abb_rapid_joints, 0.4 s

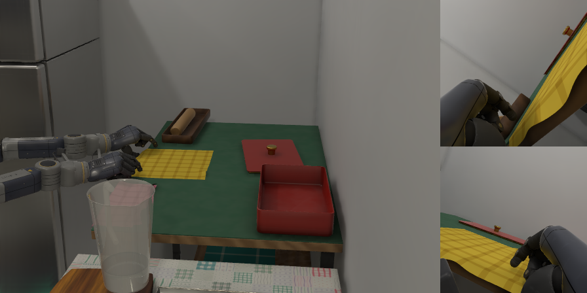R joints -20 12 -18 77 -81 -27 104, 582 51 -2, 71 32 -63, 69 -12 71, 24, tips 15 20 124, 15 74 125, 6 43 74, -10 40 66, -21 39 59. L joints -3 12 0 77 -83 -19 64, 648 250 -1, 68 40 -61, -69 8 -72, 24, tips 15 -20 125, 15 -74 126, 6 -43 75, -10 -40 66, -22 -39 59. Torso joints 512. Base. Camera 500 -1440 590, 21 92 -32, 98 -22 0
T_ROB_R: MoveAbsJ [-20.0,11.5,-18.2,77.1,-81.4,-26.9,104.4], vmax, fine, tool0;
T_ROB_R: g_MoveTo 23.6;
T_ROB_R: Set_thumb [15.2,19.8,124.2];
T_ROB_R: Set_index [15.4,73.6,124.8];
T_ROB_R: Set_middle [6.3,43.3,74.2];
T_ROB_R: Set_ring [-9.9,40.3,65.9];
T_ROB_R: Set_little [-21.5,39.0,59.3];
T_ROB_L: MoveAbsJ [-3.5,12.2,0.0,77.1,-82.9,-19.5,64.1], vmax, fine, tool0;
T_ROB_L: g_MoveTo 23.9;
T_ROB_L: Set_thumb [15.1,-19.9,124.5];
T_ROB_L: Set_index [14.9,-74.3,125.8];
T_ROB_L: Set_middle [6.3,-43.4,74.5];
T_ROB_L: Set_ring [-10.2,-40.2,65.9];
T_ROB_L: Set_little [-21.6,-39.5,59.3];
Set_torso [511.5];
Set_base [0.0,0.0,0.0];

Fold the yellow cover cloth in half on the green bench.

T_ROB_R: MoveAbsJ [-20.5,11.3,-17.9,80.9,-74.9,-27.8,96.9], vmax, fine, tool0;
T_ROB_R: g_MoveTo 17.0;
T_ROB_R: Set_thumb [15.3,25.0,124.2];
T_ROB_R: Set_index [15.4,70.6,124.8];
T_ROB_R: Set_middle [6.3,43.3,74.3];
T_ROB_R: Set_ring [-9.9,40.4,66.1];
T_ROB_R: Set_little [-20.9,39.1,59.1];
T_ROB_L: MoveAbsJ [-3.5,11.7,0.2,81.0,-73.3,-20.0,53.9], vmax, fine, tool0;
T_ROB_L: g_MoveTo 13.8;
T_ROB_L: Set_thumb [15.2,-26.2,124.6];
T_ROB_L: Set_index [14.9,-66.1,125.8];
T_ROB_L: Set_middle [6.3,-43.4,74.6];
T_ROB_L: Set_ring [-10.2,-40.2,65.8];
T_ROB_L: Set_little [-21.3,-39.5,58.7];
Set_base [-0.1,0.1,0.0];
